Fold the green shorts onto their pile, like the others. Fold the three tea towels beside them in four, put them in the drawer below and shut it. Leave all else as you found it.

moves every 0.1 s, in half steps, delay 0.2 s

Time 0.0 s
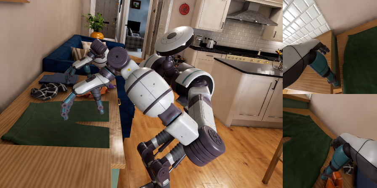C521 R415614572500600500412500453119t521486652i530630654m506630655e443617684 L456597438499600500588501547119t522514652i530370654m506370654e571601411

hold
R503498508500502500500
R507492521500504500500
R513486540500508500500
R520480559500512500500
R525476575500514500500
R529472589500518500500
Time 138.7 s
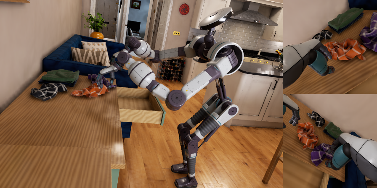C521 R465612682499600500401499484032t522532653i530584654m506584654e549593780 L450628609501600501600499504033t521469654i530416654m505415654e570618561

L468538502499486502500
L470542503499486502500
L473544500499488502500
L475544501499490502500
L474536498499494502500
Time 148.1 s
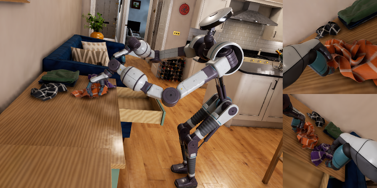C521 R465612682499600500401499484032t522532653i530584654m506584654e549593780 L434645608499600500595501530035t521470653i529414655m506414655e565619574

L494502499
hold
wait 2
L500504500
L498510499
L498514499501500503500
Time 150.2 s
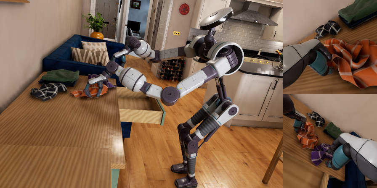C521 R465612682499600500401499484032t522532653i530584654m506584654e550593780 L432647607498600500595502530035t521470653i529414655m506414655e564619575

hold
hold
L501510498
Li501500500
hold
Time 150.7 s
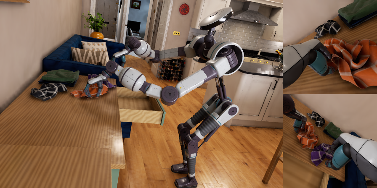C521 R465612682499600500401499484032t522532653i530584654m506584654e550593780 L432647607499600500595501530035t522470653i529415655m506414655e564618575

hold
Lt501499499i500499500
L498512499500500500500
hold
L500510500501500498500
hold
Lt500500501m499499500
hold
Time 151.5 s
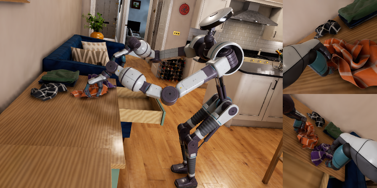C521 R465612682499600500401499484032t522532653i530584654m506584654e550593780 L432647607499600500595500530034t522469653i530415654m506415654e564618575

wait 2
Li500499501
Lt499501500m501500500
L500512500t499502500
Lt500497500i500502500m501503500
Lt500495500i500505500m500505500
Li500506500
Lt500495500i500506500m500505500
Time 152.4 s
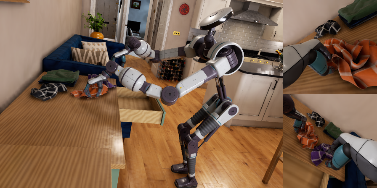C521 R465612682499600500401499484032t522532653i530584654m506584654e550593780 L432647607499600501595501530031t521468653i530416655m506416654e564618575

L501512498t500495500i500506500m500505500
Li500506500m500505500
L501510498t500495500i500506500m500505500
Lt500495500i500507500m500505500
L500512500t500495500i500507500m500505500
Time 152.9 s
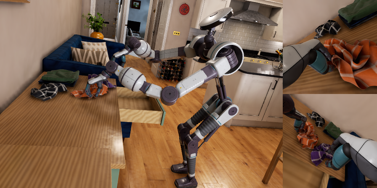C521 R465612682499600500401499484032t522532653i530584654m506584654e550593780 L432647607499600501595500530017t522462653i530424655m506424654e564618575

Lt500495500i500507500m500505500
Lt500494500i500508499m500505500
Lt500494500i500508499m500505500
Lt500494500i500508499m500505500
L501510498t500499499m500505500
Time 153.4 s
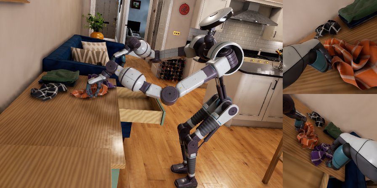C521 R465612682499600500401499484032t522532653i530584654m506584654e550593780 L432647608500600501595500530001t521455654i530434655m506432655e564618575

Lm500506500
L499512497t500495499i500503499m500501499
Lt502481495i499511496m500503498
Lt503468488i499519491m501507495
Lt505459481i498526487m501511494
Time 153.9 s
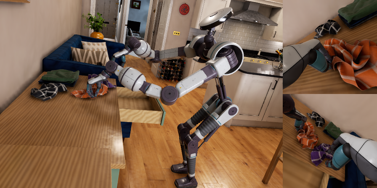C521 R465612682499600500401499484032t522532653i530584654m506584654e550593780 L432647607500600501595500530000t521455654i530437655m506436654e563618575

Li500528487m501511494
hold
hold
hold
hold
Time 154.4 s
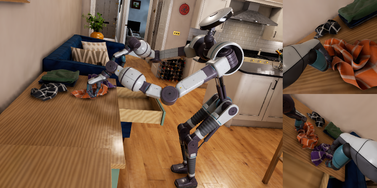C521 R465612682499600500401499484032t522532653i530584654m506584654e549593780 L432647607500600501595500530000t520453654i530438655m507438653e563618575

hold
L500512500
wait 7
L500510500
hold
hold
hold
L501512498
hold
hold
L504500497500502500500
L507494495500504500500
L514484489500508500500
L519470485500510500500
L523458480500514500500
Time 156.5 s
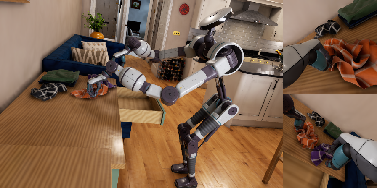C521 R465612682499600500401499484032t522532653i530584654m506584654e550593780 L433646607500600500596500528000t518448652i530441654m507439652e565619573

L525456477500520500500
L526458475500522500500
L525460472501524498500
L526460471501524498500t505481493i499509495m500503499
L526460466501524498500
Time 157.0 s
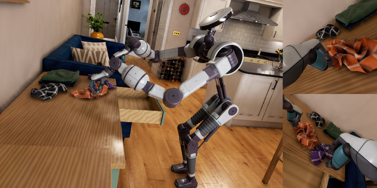C521 R465612682499600500401499484032t522532653i530584654m506584654e550593780 L440635600500600500599501510000t518448652i530441654m507439652e568617563

L529462465501524498500t505482493i500509495m500503499
L527462464501522498500t505479491i501512494m500504498
L524466465501520498500t504484494i501509496m499502499
L522472471500518500500t503491496i499504498m499500500
L516482477500514500500t501499499i499499500m499498501
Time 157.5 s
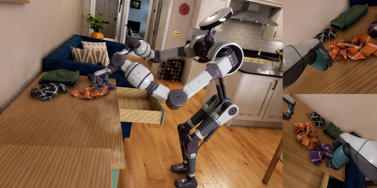C521 R465612682499600500401499484032t522532653i530584654m506584654e550593780 L447625592500600499600500491000t519447652i532439654m506438653e572614553

L513488484503510499500t501502500i499497501m500497502
L505492489501506498500t501502500m500497501
L502498496
Lm500500499
Lt501494498i500504498m500503499
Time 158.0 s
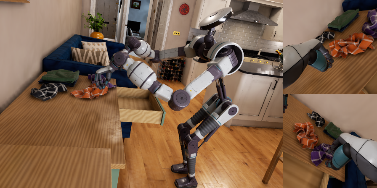C521 R465612682499600500401499484032t522532653i530584654m506584654e550593780 L450621587500600499598500481000t519449652i531435655m505435655e574613549

Lt503481492i499513494m501507497
Lt505469485i499520490m501511495
L498502504500498500500t504476488i499515492m501507496
L494502508500494500500t503497497i503499499m500494500
L490506515500488500500t503520501i504481502m499485501
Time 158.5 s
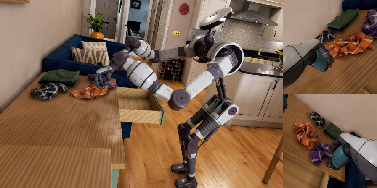C521 R465612682499600500401499484032t522532653i530584654m506584654e549593780 L450621588500600499598500482000t516446650i525437653m504437654e574613549

L486508520500482500500t500531504i499476504m500478503e490502515
L484512523500478500500t500527504i500479502m501482501
L482514527500474500500t500513502i499489500
L480518530500472500500t501503500
L478520529499470502500t501500500i498498500
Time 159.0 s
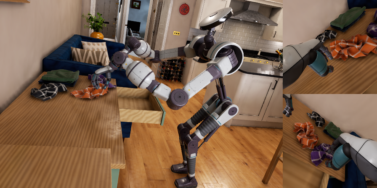C521 R465612682499600500401499484032t522532653i530584654m506584654e549593780 L447623592501600500600499496036t519471652i533415656m505415655e571614554

L478522525499470502500t501499500i499500500
L479524523499470502500i499501500
L478526521499472502500t501499501
L478528522500476500500
L477530520498478499500i500501500
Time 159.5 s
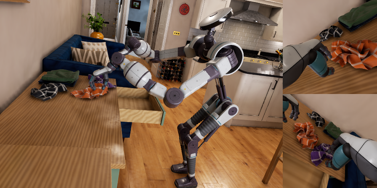C521 R465612682499600500401499484032t522532653i530584654m506584654e549593780 L441629599500600501597500523039t520472652i530412655m506413655e567616565

L477534520498478499500t501499500i500501499m500501500
L481538515500480500500
L486540511499482502500
L489538504499486502500
L495534502
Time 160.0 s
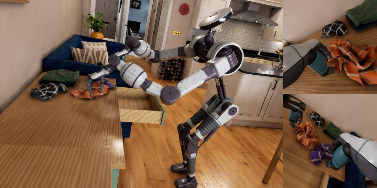C521 R465612682499600500401499484032t522532653i530584654m506584654e549593780 L435638604500600501591499542036t521471653i530414654m506414655e563617574

L498528499
L500522500
L500512500
L500506500
hold
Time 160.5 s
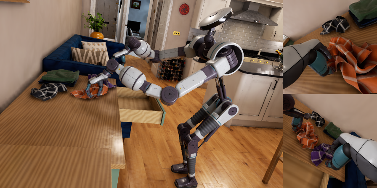C521 R465612682499600500401499484032t522532653i530584654m506584654e549593780 L434645604500600501589500546036t521470653i530414654m506414655e564619576

hold
hold
L498500499t500504500i500496500m500496500
L496500498t500507500i500493500m500492500
L495500497498498499500t500509500i500491500m500490500
L495500497
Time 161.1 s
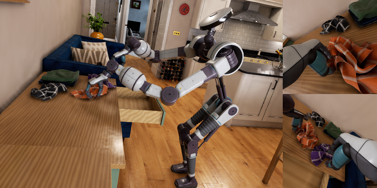C521 R465612682499600500401499484032t522532653i530584654m506584654e549593780 L434646604500600501589500546046t521475653i530409654m505409655e564619576

L496500500
L496500498
L496500498
L495500497
L495502497
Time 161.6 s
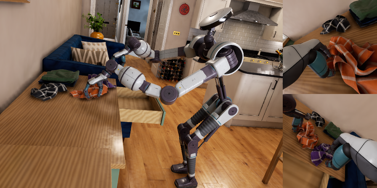C521 R465612682499600500401499484032t522532653i530584654m506584654e549593780 L433646603500600500589500546056t521480653i530404654m505403655e563618577

L496502498
L498502499
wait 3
L500500500
hold
L502500501
hold
hold
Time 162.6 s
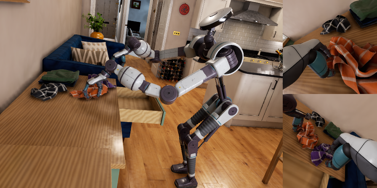C521 R465612682499600500401499484032t522532653i530584654m506584654e549593780 L432646603500600500589500546056t521480653i530404654m505403655e562618577

hold
L498504499501500498500
L498510499
L500514500500502500500
L500516500
L500516500
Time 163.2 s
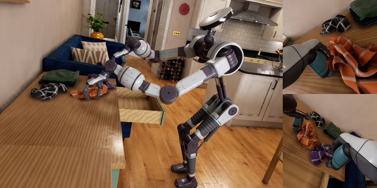C521 R465612682499600500401499484032t522532653i530584654m506584654e549593780 L432647603500600500589500546055t521480653i530404654m505404654e562618577

hold
L500514500i499499501
L500512500m501499501
hold
L501512498500500496500
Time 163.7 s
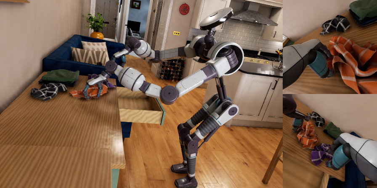C521 R465612682499600500401499484032t522532653i530584654m506584654e550593780 L432647603499600500589501546055t521480653i530405654m505404654e563618577

hold
hold
Li500499500
L500512500500500500500i500498500
hold
hold
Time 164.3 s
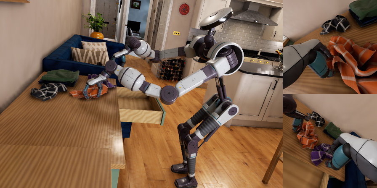C521 R465612682499600500401499484032t522532653i530584654m506584654e549593780 L432647603499600499589502546056t521480653i530404655m506404655e563618577

L500510500i501500500
Lm499500500
Li500501500
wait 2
Lt500497500i500504500m500503500
L504510500t501495500i500505500m500505500
Li500505500
L506512501i500505500m500505500
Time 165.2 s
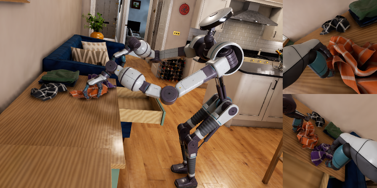C521 R465612682499600500401499484032t522532653i530584654m506584654e549593780 L432647603499600499589501545053t521479653i530405655m505406654e563619577

L505512503t500496500i500506500m500505500
L505510503t500496500m500505500
L505512503t500496500i500506500m500505500
L506512501t500496500i500506500m500505500
L506512501t500496500i500507499m500505500
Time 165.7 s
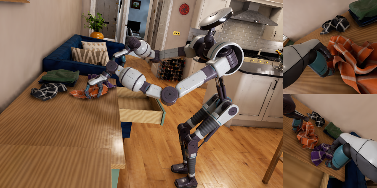C521 R465612682499600500401499484032t522532653i530584654m506584654e549593780 L433647604499600499589502546042t521474653i530410655m505413654e564619577

L505512503t500496500i500507499m500505500
L505512503t500496500i500507500m500505500
L505510503t500496500m500505500
L506512501i500505500m500505500
L506512501t500496500i500507499m500505500
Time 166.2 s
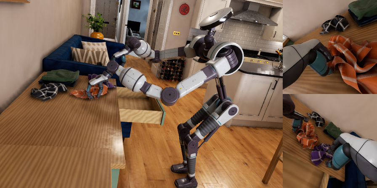C521 R465612682499600500401499484032t522532653i530584654m506584654e549593780 L434647604499600499589501546030t521469653i530417655m505420654e564620577

L508512502t500496500i500508499m500505500
L507512504t500496500i500507499m500505500
L505512503t500497500i500505500m500505500
L505512503t500497500i500504500m500505500
L506512501t500497500i500504500m500505500
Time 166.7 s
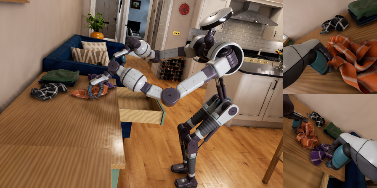C521 R465612682499600500401499484032t522532653i530584654m506584654e549593780 L436647605499600499589501546015t522462653i530425654m505428654e565621576

L508512502t500496500i500506500m500505500
Lm500505500
Lt500496500i500507499m500505500
Lt500496500i500509499m500505500
L502512501t500496500m500505500
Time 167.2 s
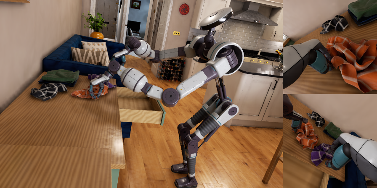C521 R465612682499600500401499484032t522532653i530584654m506584654e549593780 L437647605498600499589502546006t522459653i530429656m505435655e566622576

Lt500495500i500508499
Lt500494500i500507499
Lt500492498i499508498m501503499
Lt502477492i499518493m501508496
Lt504464484i498526488m502512493
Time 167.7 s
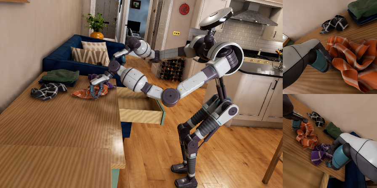C521 R465612682499600500401499484032t522532653i530584654m506584654e549593780 L437647605499600499589501546000t522457654i530435656m505438655e566621576

Lt505460482i498528486m502514492
Li497526487
Lt504462483m501513493
hold
hold
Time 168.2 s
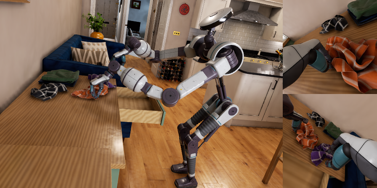C521 R465612682499600500401499484032t522532653i530584654m506584654e549593780 L437647605499600499589501545000t521454653i530437655m504440654e566621576

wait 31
L500500500
L501496498
L501492498
L501486498
L500480500
L500482500
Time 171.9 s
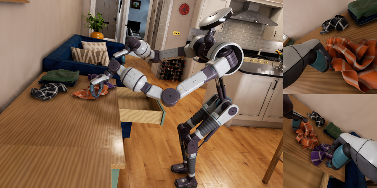C521 R465612682499600500401499484032t522532653i530584654m506584654e549593780 L437645605499600499589501546000t522454653i530437655m504441654e565621576

L500484500
L500484500
L500484500
L500484500
L500484500
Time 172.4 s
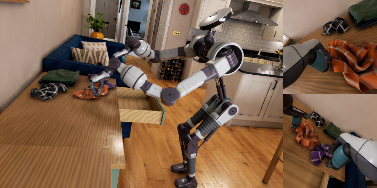C521 R465612682499600500401499484032t522532653i530584654m506584654e549593780 L437640605499600499589501546000t522454653i530437655m504441654e564620576

L500484500
L500490500
hold
hold
hold
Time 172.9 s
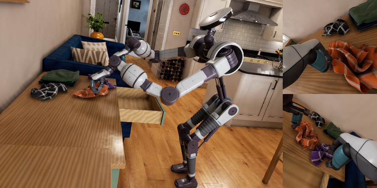C521 R465612682499600500401499484032t522532653i530584654m506584654e549593780 L437638605499600499589501546000t522454653i530437655m504441654e564619576

L503496495500502500500
L505490489500504500500
L509482482500508500500
L512476477501512498500
L514472469501514498500
L515470465503514499500
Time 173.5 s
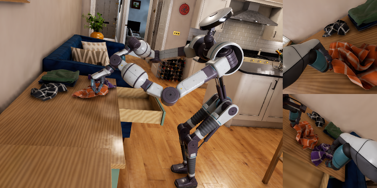C521 R465612682499600500401499484032t522532653i530584654m506584654e549593780 L439634602500600499591501541000t521454653i530437655m504441654e565618572

L519472462503514499500
L518472464501516498500
L517474462500518500500e516490454
L517476462500520500500
L519480458501522498500
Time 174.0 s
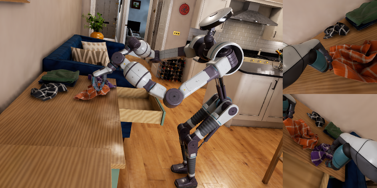C521 R465612682499600500401499484032t522532653i530584654m506584654e550593780 L443627593500600500596501527000t521454653i530437655m504441654e569617562

L519480458501522498500
L517480457502520501500
L517480457502520501500
L518484455501520498500
L518484455501520498500
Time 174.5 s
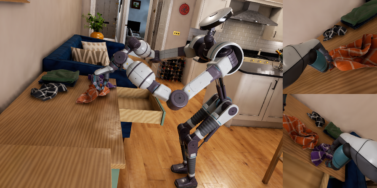C521 R465612682499600500401499484032t522532653i530584654m506584654e550593780 L448621582499600500600501508000t521454653i530437655m504441653e574615551

L518488460501520498500
L516490463500518500500
L512492472500512500500
L507496481500508500500
L503498490
